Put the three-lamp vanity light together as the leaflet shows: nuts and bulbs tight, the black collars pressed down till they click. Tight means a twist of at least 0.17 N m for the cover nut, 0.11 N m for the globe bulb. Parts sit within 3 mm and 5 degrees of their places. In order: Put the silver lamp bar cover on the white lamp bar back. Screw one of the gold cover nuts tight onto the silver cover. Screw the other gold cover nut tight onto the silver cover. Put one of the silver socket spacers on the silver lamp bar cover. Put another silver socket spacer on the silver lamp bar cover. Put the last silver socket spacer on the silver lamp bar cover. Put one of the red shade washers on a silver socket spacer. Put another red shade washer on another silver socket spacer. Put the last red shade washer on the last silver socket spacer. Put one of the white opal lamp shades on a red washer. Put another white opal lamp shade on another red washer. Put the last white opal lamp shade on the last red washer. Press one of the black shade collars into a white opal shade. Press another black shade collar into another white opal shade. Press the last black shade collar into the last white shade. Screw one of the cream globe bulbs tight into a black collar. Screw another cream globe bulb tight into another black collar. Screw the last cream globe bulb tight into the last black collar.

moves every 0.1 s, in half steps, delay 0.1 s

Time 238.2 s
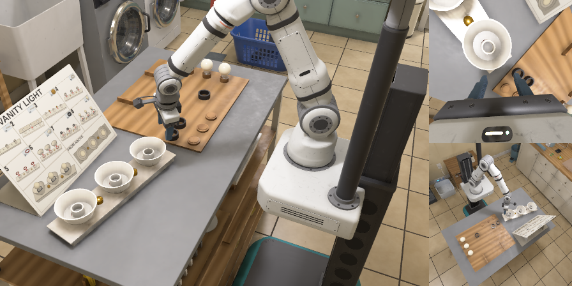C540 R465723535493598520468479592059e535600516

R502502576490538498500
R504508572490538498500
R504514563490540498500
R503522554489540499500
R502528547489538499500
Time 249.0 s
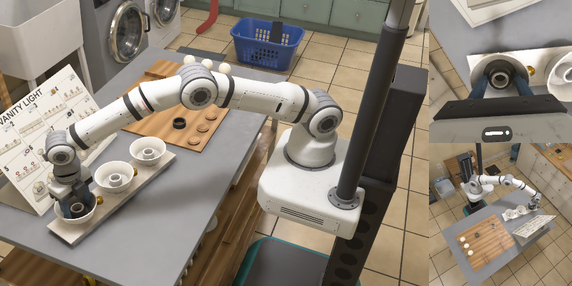C540 R408740458500600500558500582059e491651485

R500500500
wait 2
R500484500
R500466500
R500448500
R503446504
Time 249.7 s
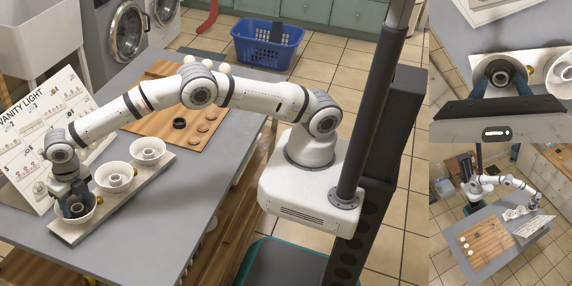C540 R408736458500600500558500582059e492649485

R506452511
R515468525500498500500
R526480548500496500500
R540486571500496500500
R549492589500496500500
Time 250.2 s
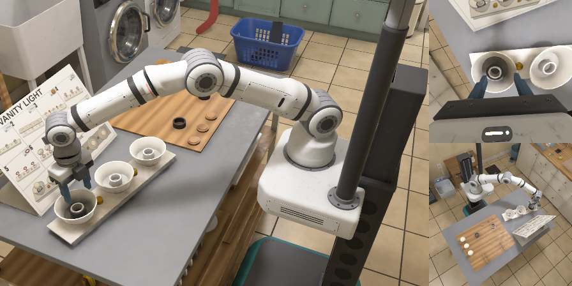C540 R412727465500600500556500583059e497637490

R555494596500496500500
R556498599500494500500
R556498599
R555500600501496498500
R555500600501496498500
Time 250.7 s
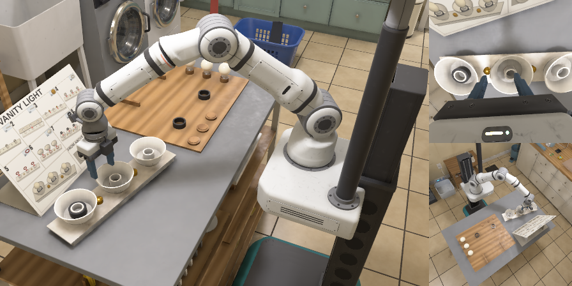C540 R427726493500600499553501585059e507622503

R555500600501494498500
R556498599
R556498599502496501500
R556498599502496501500
R556500599500494500500
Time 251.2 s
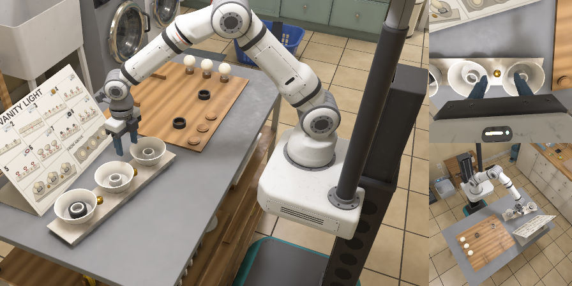C540 R439726516499600500550501587059e516613515

R555500600501494498500
R555500600501496498500
R556498599501496498500
R556498599500496500500
R555500600500496500500
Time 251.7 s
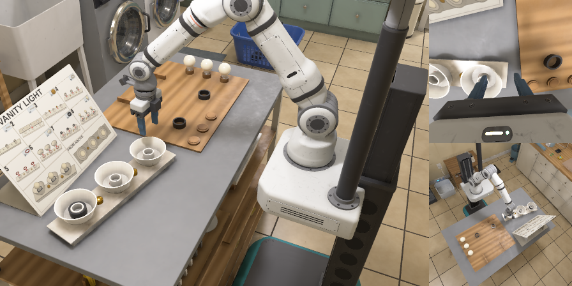C540 R454726541500600499546501589059e524608527

R555500600502496501500
R556504599503494499500
R555516596501494498500
R551532590501494498500
R540552571500496500500
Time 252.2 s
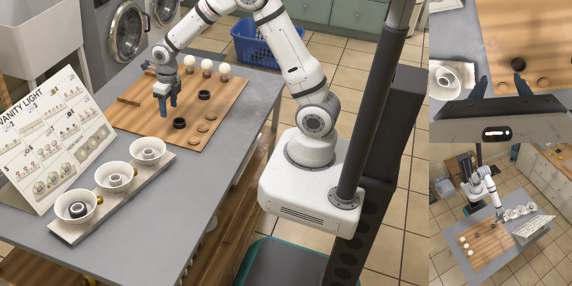C540 R468729566500600499542501591059e529607538

R526564548500496500500
R514560526
R506546511503498499500
R502524501
R501508498
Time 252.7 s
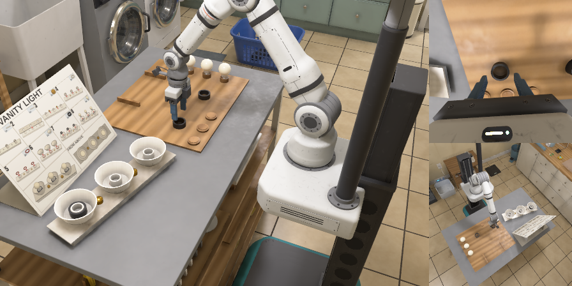C540 R472742575500600500539500592059e524613545

hold
hold
hold
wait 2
R498512499
R498524499
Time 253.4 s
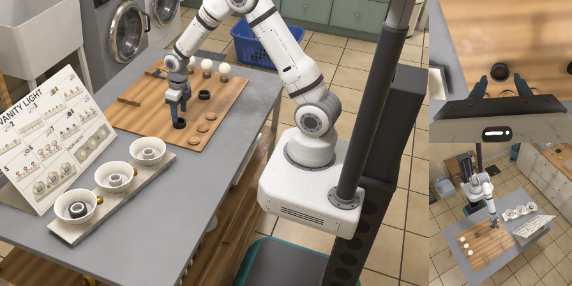C540 R472744575500600500539500592059e524613545

R498530499
R500528500
R501526498
R500524500
R500514500
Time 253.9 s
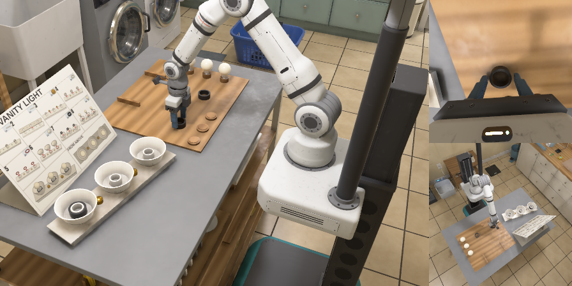C540 R472750575500600500539500592059e520617547

hold
hold
R500500500500498500479
R500500500
hold
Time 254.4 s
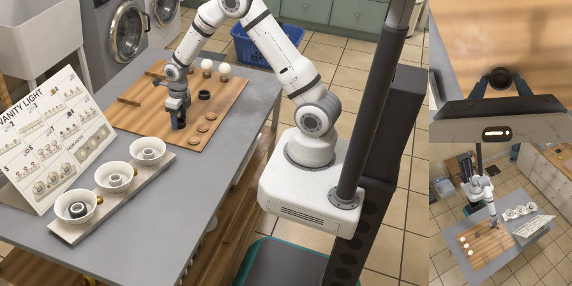C540 R472751575500600500539500592055e520618548

hold
hold
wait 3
R500482500
R500462500500502500500
R500434500
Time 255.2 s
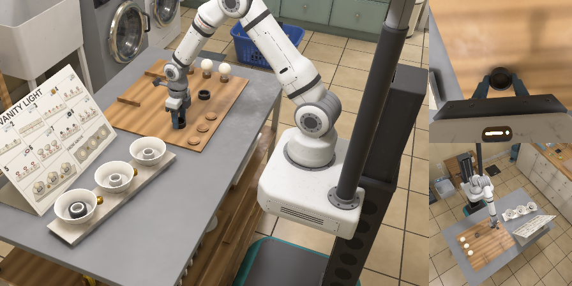C540 R472749575500600500539500592048e522616546

R499416497500504500500
R492412483500506500500
R483424466500506500500
R468444436500506500500
R456464414498506499500
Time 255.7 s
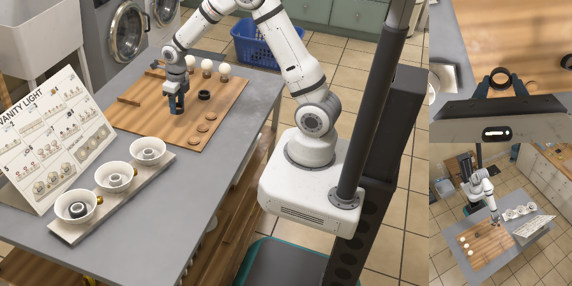C540 R469728568500600500543500590048e530607538

R449482397498506499500
R446494393500506500500
R447500391500508500500
R449500392499508502500
R448500394499506502500
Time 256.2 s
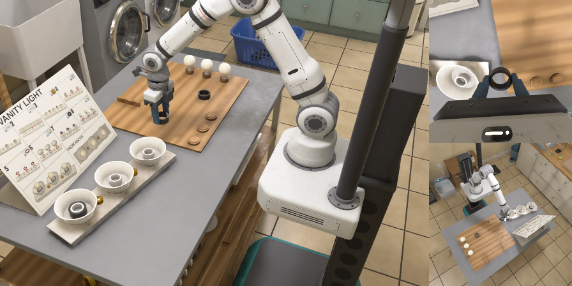C540 R455726541500600500549500587048e524608525

R448500394497506501500
R446500393498506499500
R447500391500506500500
R447500391499506502500
R448500394499506502500
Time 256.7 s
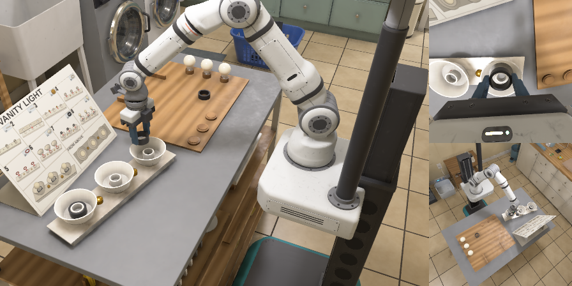C540 R443726517500600500553499585048e516612513

R447502396499506502500
R450506399500506500500
R459512413498506499500
R467518434
R482526463499502502500
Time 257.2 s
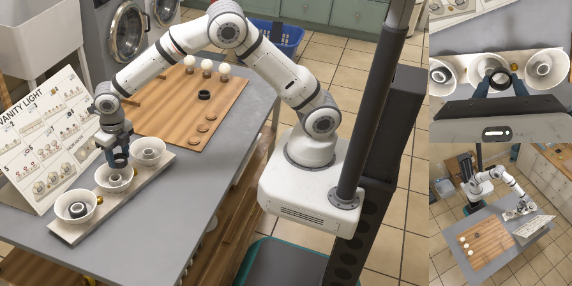C540 R430728491501600500557500582048e508621502

R492528485
R499520497
hold
hold
hold
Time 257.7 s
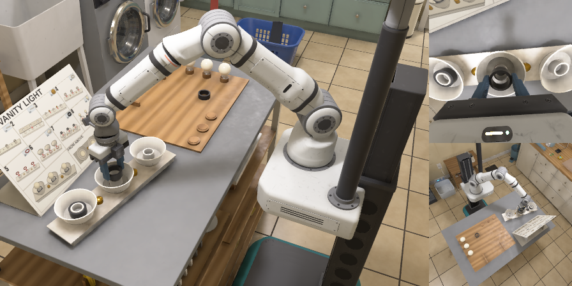C540 R429733489500600500558500582048e506623501

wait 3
R502502501
R501506503
R501510503
R502512501
R502512501
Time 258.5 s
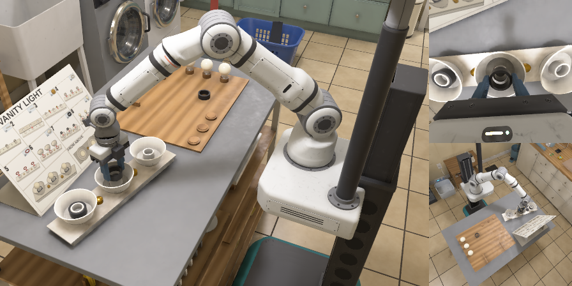C540 R430735489500600500558500582048e505624501

R500512500
R500512500
R500512500
R501512498
R500512500
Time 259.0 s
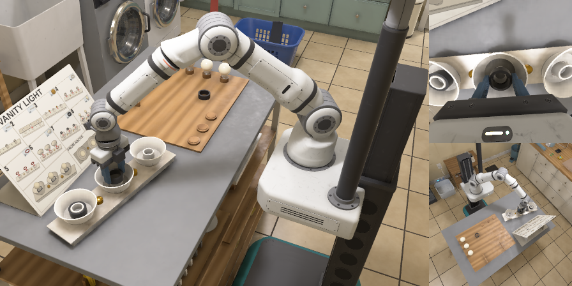C540 R430737489500600500558500582048e504625501

R500512500
R502512501
R502512501
R500510500
R500506500
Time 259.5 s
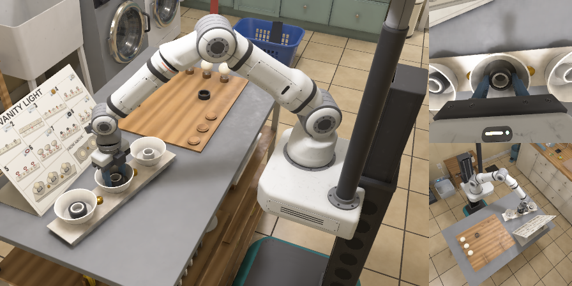C540 R430741489500600500558500582048e503627501

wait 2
R500506500
R500510500
R500514500
R500518500
R500522500
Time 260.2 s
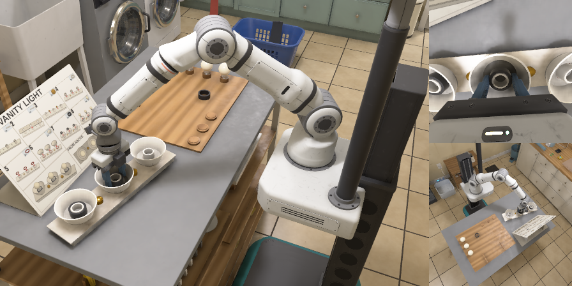C540 R429741489500600500558500582048e502627501

R500526500
R502526501
hold
hold
R502518501
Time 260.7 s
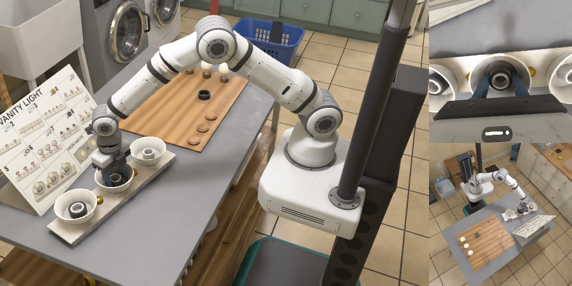C540 R429741489499600500558501582048e502627501

R502510501
R502502501
R502496501
hold
R502496501499500497511
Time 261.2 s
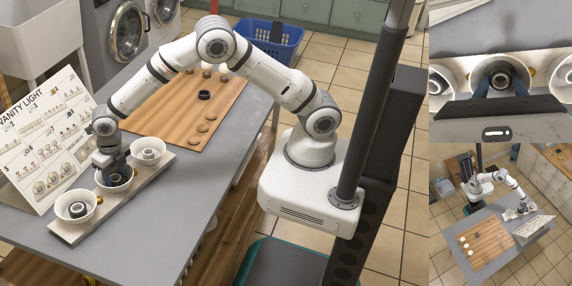C540 R429741489499600500558501582048e503627501

hold
hold
R500496500500500500500
hold
hold
hold
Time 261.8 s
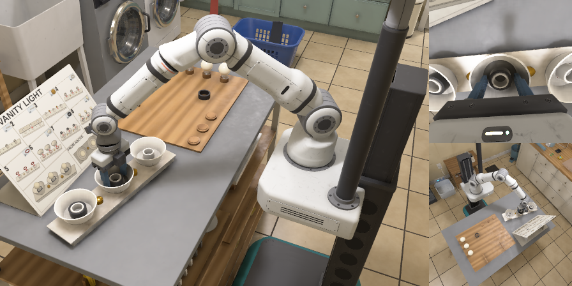C540 R429740489500600500558501582059e503626501

R500484500
R500466500
R502448501
R504444502
R506452511500498500500
R512466526
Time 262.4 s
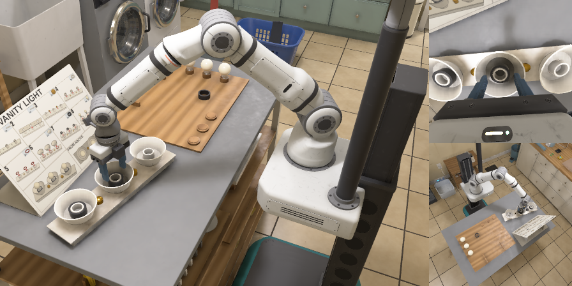C540 R430729490499600499557501582059e507621502

R526480554501498498500
R537488577500496500500
R546492594500496500500
R550496601500496500500
R551498603501496498500
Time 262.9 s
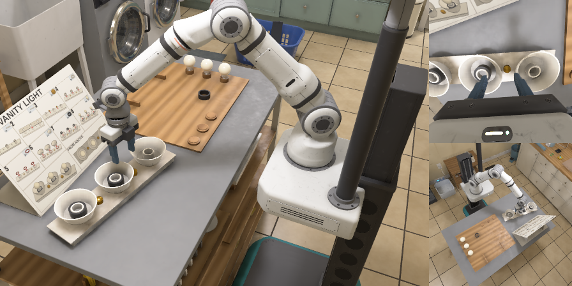C540 R438726507500600499555501583059e515614511

R551500603501496498500
R550500605500496500500
R552500606500496500500
R552500606500496500500
R551500603503496499500
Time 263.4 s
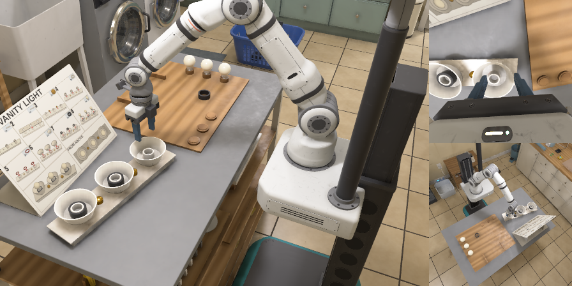C540 R452726536499600499552501585059e522608523

R551498603503496499500
R550498605501496498500
R552500606500496500500
R550500605500496500500
R551500603503496499500
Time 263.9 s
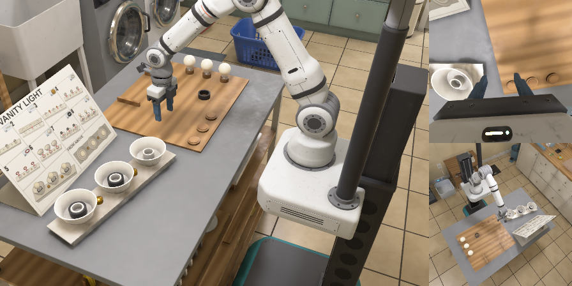C540 R464726560499600499549501587059e529606535

R551500603503496499500
R553500604500494500500
R552498606
R552500606501496498500
R550500605503496499500
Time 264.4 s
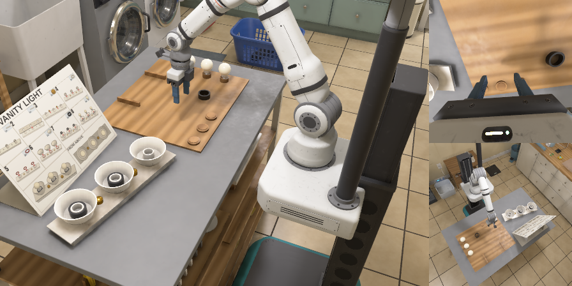C540 R479726589499600499545501589059e535607547

R551502603503496499500
R551502603500496500500
R550514601500496500500
R546530596500494500500
R537552577
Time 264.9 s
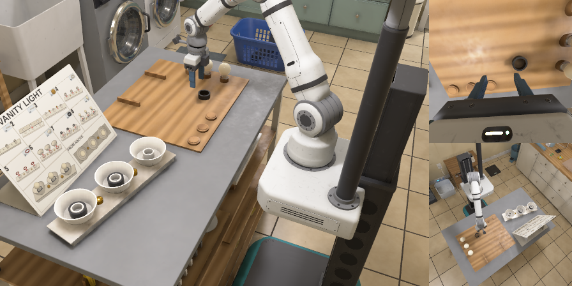C540 R490728613499600499542501591059e539613561

R526566554503496499500
R513562528503496499500
R506546511
R502524501
R501510498
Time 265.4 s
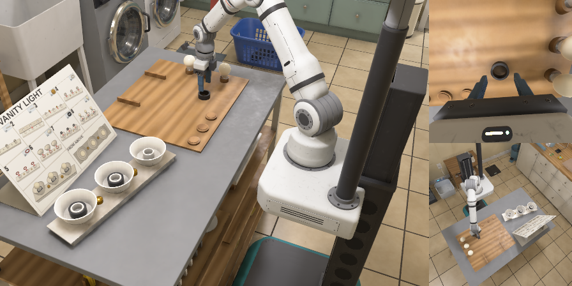C540 R495742623500600500539500592059e536620570

hold
hold
hold
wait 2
R498510499
R498522499
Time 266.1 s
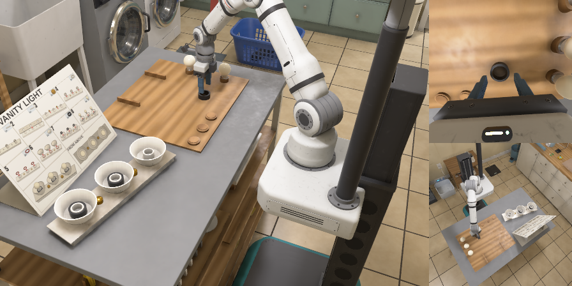C540 R495743623500600500539500592059e536621570

R497530501
R497530501
R498528499
R499522497
R500514500
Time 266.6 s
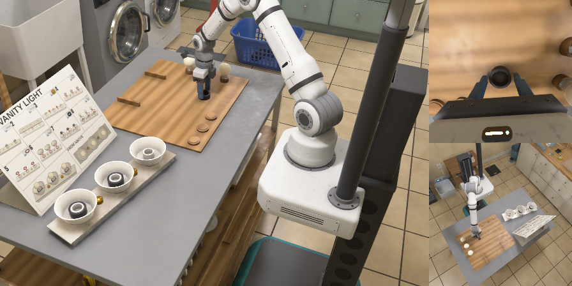C540 R494750623500600500539500592059e534624572

hold
hold
R501498498500500500479
hold
hold
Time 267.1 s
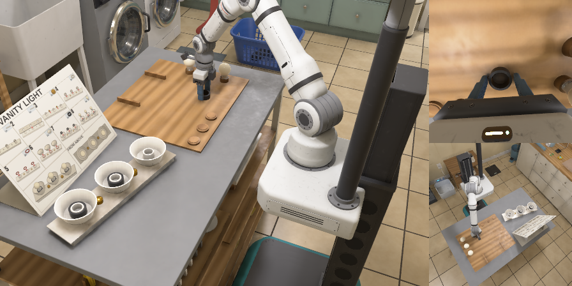C540 R494751623500600500539500592050e534625573

hold
hold
hold
R500484500
R500464500
R500438500500502500500
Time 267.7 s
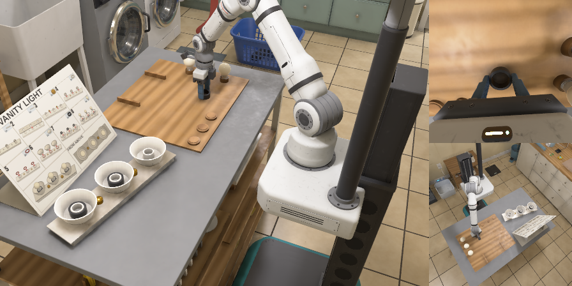C540 R494747623500600500539500592049e534623571

R501422498
R496418489500504500500
R489426473500504500500
R477442445500506500500
R466460420500506500500
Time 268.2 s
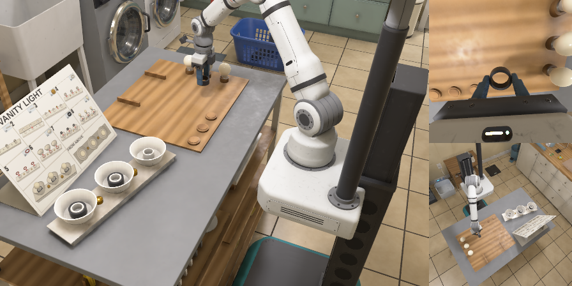C540 R491728615500600500543500590049e539613562

R459478404500506500500
R455490397500506500500
R456498396498506499500
R459500395497504501500
R456500396499504502500
